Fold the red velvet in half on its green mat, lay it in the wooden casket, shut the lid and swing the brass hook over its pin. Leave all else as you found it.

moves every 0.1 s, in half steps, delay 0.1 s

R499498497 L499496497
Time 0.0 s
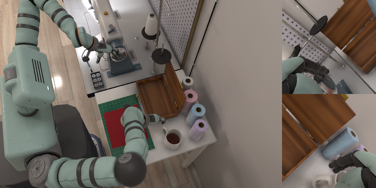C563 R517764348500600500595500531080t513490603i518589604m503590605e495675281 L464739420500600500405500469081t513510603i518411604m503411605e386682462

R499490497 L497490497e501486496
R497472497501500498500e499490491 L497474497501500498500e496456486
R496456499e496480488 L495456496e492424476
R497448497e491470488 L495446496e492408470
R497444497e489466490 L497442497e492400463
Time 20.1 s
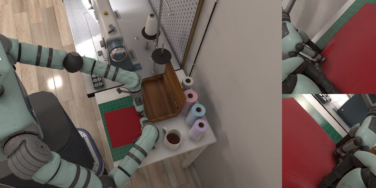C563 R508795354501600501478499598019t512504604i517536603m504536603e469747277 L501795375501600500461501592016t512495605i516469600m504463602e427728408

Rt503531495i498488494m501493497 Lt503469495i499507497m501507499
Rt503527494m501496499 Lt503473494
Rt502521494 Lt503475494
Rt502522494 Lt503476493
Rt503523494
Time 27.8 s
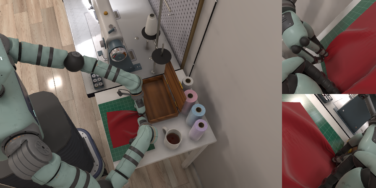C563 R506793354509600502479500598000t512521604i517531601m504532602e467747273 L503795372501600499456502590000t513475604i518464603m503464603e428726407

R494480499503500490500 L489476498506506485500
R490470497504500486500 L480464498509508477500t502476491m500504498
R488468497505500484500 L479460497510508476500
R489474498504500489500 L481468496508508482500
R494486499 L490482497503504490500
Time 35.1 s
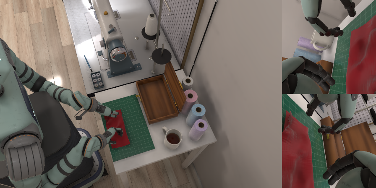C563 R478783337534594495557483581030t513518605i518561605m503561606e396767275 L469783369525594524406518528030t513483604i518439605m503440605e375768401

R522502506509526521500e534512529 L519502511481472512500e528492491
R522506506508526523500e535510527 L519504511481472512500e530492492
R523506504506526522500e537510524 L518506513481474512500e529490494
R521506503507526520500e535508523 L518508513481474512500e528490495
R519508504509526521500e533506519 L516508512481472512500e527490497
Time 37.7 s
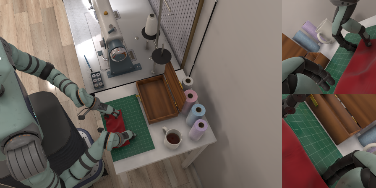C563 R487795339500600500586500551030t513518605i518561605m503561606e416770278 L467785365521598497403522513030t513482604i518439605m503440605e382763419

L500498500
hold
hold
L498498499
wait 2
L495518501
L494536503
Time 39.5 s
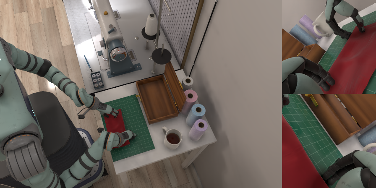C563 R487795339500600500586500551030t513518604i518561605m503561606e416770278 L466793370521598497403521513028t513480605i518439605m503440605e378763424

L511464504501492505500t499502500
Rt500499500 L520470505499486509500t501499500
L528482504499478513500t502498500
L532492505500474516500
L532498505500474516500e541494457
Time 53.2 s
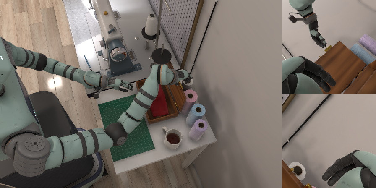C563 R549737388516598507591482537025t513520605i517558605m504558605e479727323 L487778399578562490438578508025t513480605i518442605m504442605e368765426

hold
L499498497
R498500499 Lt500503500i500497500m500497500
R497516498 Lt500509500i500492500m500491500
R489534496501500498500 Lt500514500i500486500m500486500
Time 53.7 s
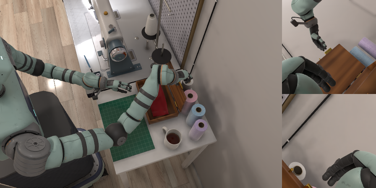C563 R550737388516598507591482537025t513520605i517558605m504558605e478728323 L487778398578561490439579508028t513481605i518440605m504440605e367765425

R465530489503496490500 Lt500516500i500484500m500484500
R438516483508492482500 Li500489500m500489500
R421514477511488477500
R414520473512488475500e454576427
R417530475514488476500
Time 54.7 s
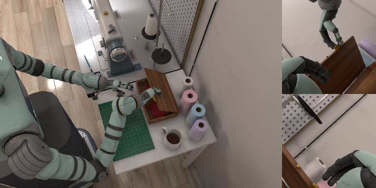C563 R517759379548582530570443544025t513520605i517558605m504558605e452761288 L487778398578561490439579508062t513498605i518424605m503423605e367765425

R463570488516490481500e445522452
R473566491513490482500t500501500
R481556493511492485500
R487544495509494489500
R493530496505496491500
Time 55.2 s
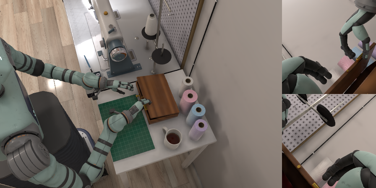C563 R510777376557569544555428542026t513520605i517558605m504558605e437767281 L487778398578561490439579508062t513498605i518424605m503423605e368765425

R495520497503496495500
R497512498502498497500t500502499
R498506499502498497500 L500498500
R497502501 L504502500
R498500499 L511508502
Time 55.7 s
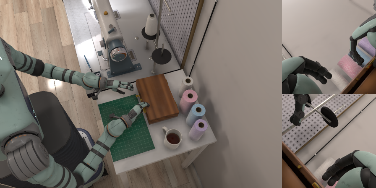C563 R509782376559565547551424541025t513521604i517558605m504558605e432768283 L487779399578561490439579508062t513498605i518424605m503423605e368765424

R499500497501500498500 L515512502
R498502499 L518514501
R498502499 L518514501
R498502499t499500500 L518514501
R500504500501500498500 L515512502
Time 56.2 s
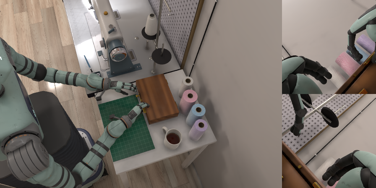C563 R509783376559565548550424541024t513521604i517558605m504558605e430769284 L492783399578561490439579508062t513498605i518424605m503423605e372767416

R500506500 L511510502
R501508498497500505500 L509508501500500500500
R499512497495500509500 L507506500
R500510496494500506500t501500500 L503502499
L500498500500500500500
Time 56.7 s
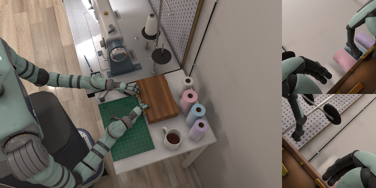C563 R509786376557567547552426543025t512521604i517558605m504559605e432768283 L495786399578561489439579508062t513498605i518424605m503423605e375768411

hold
Ri500499500m500497500
L500498500
Ri500498500 L510500494
Rm500497500 L521500491
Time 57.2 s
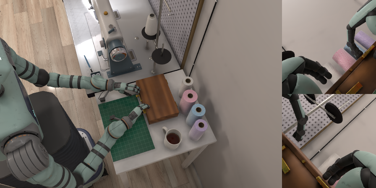C563 R509786375557568546553427543026t513521604i518559605m504560605e432768283 L497786399578561489439579508062t513498605i518424605m503423605e376767410

Rm500496500 L527500490e529496473
L526500494
L523492497
Rm499496500 L516482496
Ri500498500m499495500 L509476496
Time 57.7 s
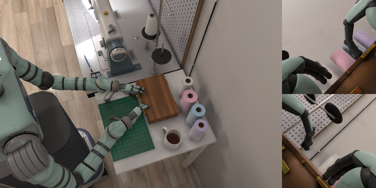C563 R509786375557568546552427543026t513521604i518559605m504559606e432768283 L503785397578561489439579508064t512501604i518424605m503423605e383766407

L505468496
L503468490t501495501
Ri501498500 L504468486t501494501
L504474481t501493501
Rm501495499 L506478478t502492501
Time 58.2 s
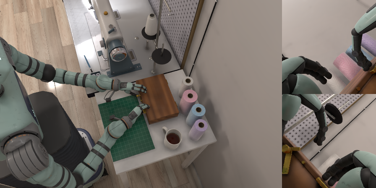C563 R509786376557568546552426543025t513521604i518558606m503559606e432768283 L504778395578561489439579508065t511501604i518424605m503423605e384763417

L507482476
Rm501495498 L507486476t503493500
Ri499499499 L505490484
hold
L500496496
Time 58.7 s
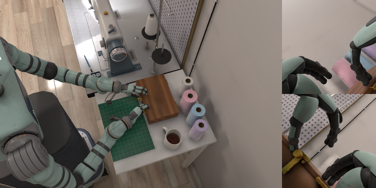C563 R509786375557568546552427543025t513521604i518558605m504559605e432768283 L505776391578562490439579509062t509498604i518424605m503423605e387762418

Lt506495501
R497502498t500496500i500503500m500498499 L498496496t507495501
R481494493t500490500i500510500m500505499 L482496499
R461484484i500512500m500507499 L460492502t508496501
R448466470i500508500m500508500e481494452 L441482503t507498500
R443452458i500503500m500506500e482490439 L429470503t501502500
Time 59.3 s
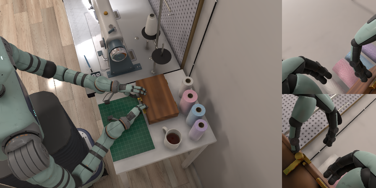C563 R504784373557568546553427543040t513513604i518567605m504564604e429768277 L499775391578562489439579509057t516494605i518424605m503423605e380762424

R443446451e477488436 L426462501t497504500
R447446448i500499500m500502500e476484438 L428460500t496504500
R454452455e478484446 L439464502
R466462464 L451470501
R482478480 L472482500
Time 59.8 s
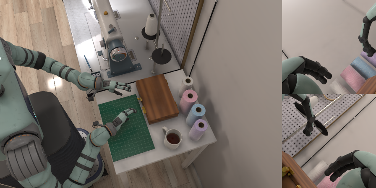C563 R489770359557569546553427543045t513511604i518568605m504568605e423764261 L480765391578562489439579508061t513497605i518424605m503423605e368760435

L491492499
hold
hold
R498496499
R497496498
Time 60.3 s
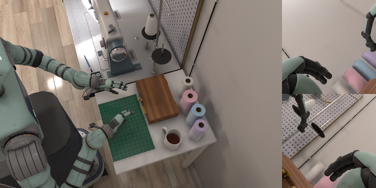C563 R488769359557568546553427543045t513511604i518568605m504568605e423764260 L479765391578562489439579508061t513497605i518424605m503423605e367760435

hold
hold
hold
hold
hold
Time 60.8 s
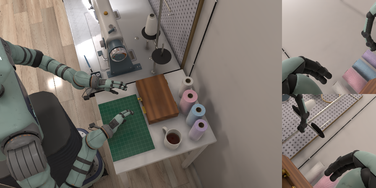C563 R488769358557568546553427543045t513511604i518568605m504568605e422764260 L479765391578561489439579508061t513497605i518424605m503423605e367760435

hold
hold
hold
hold
hold
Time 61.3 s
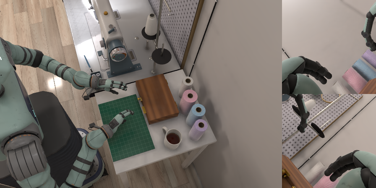C563 R488769358557568546553427543045t513511604i518568605m504568605e422764260 L479764391578561489439579508061t513497605i518424605m503423605e367760435

done
